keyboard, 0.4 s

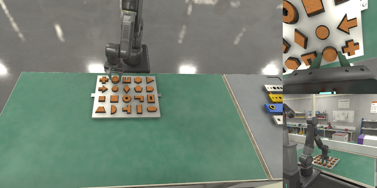R -110 813 712, 0 100 1, -99 0 15, 53. Base. Camera 853, 6 80 59, 100 -7 0

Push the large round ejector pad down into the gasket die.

> d1 r14
